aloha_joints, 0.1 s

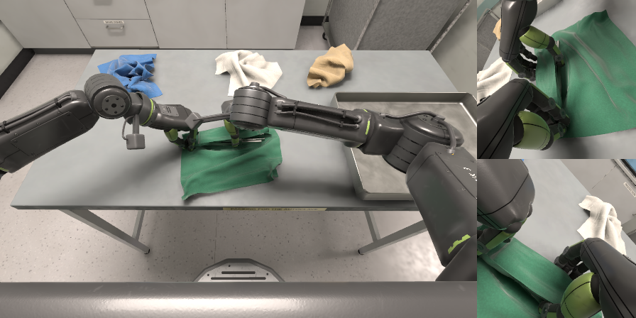R joints 65 20 -80 106 33 -84 69, 476 16 836, 0 0 -100, 98 22 0, 43, tips 16 15 124, 21 72 125, 4 75 126, -12 73 121, -28 70 109. L joints 55 52 -65 111 78 -58 -15, 439 134 835, 0 -1 -100, -42 91 -1, 0, tips 15 -44 123, 26 -51 126, 5 -45 123, -10 -43 57, -22 -41 51. Torso joints 372. Base. Head 0 58. Camera 91 1 1326, 53 0 -85, 0 -100 0
[0.966, 0.909, -1.132, 1.929, 1.369, -1.005, -0.253, 0.00, 0.015, -0.044, 0.123, 0.026, -0.051, 0.126, 0.005, -0.045, 0.123, -0.010, -0.043, 0.057, -0.022, -0.041, 0.051, 1.134, 0.346, -1.398, 1.845, 0.570, -1.462, 1.211, 0.45, 0.016, 0.015, 0.124, 0.021, 0.072, 0.125, 0.004, 0.075, 0.126, -0.012, 0.073, 0.121, -0.028, 0.070, 0.109, 0.372, 0.000, 0.000, 0.000, -0.002, 1.013]

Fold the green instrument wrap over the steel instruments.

[0.962, 0.917, -1.131, 1.935, 1.370, -1.001, -0.256, 0.22, 0.015, -0.025, 0.124, 0.025, -0.066, 0.126, 0.006, -0.067, 0.125, -0.010, -0.041, 0.062, -0.021, -0.039, 0.056, 1.133, 0.347, -1.398, 1.846, 0.569, -1.461, 1.212, 0.61, 0.015, 0.008, 0.124, 0.021, 0.085, 0.125, 0.004, 0.085, 0.126, -0.012, 0.085, 0.122, -0.028, 0.087, 0.109, 0.372, 0.000, 0.000, 0.000, -0.002, 1.012]
